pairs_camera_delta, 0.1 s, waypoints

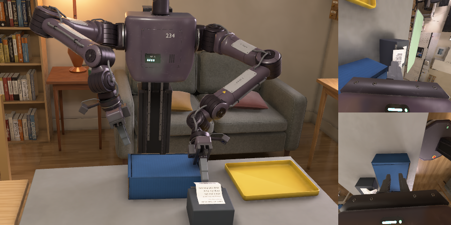R -140 87 1196, 31 87 39, -16 -36 92, 22. L 111 205 1150, 5 82 -57, 8 -57 -81, 0. Base. Camera 1493, 4 -92 -38

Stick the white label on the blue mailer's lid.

R: position x=+0 y=+0 z=+0 rotation rx=+0.1 ry=+0.0 rz=+0.1 | L: position x=+2 y=-9 z=-4 rotation rx=-1.4 ry=-0.2 rz=-0.3 | base forward=+0 left=+0 turn_left=+0.0
